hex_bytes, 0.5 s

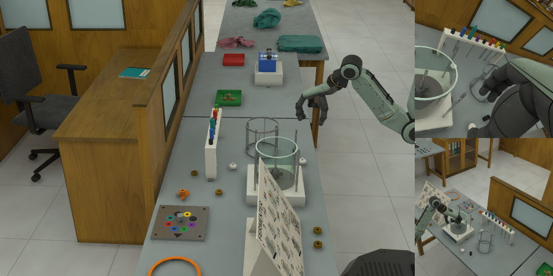R 376 871 1689, -1 100 -2, -76 0 65, 61, tips 19 19 149, 31 100 150, 8 98 150, -14 48 79. Base. Camera 1151, -1 49 87, 100 3 0

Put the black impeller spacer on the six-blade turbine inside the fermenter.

3B3AD795C7C27D8949A8E7FF84380180076F801800783801800800800800800800
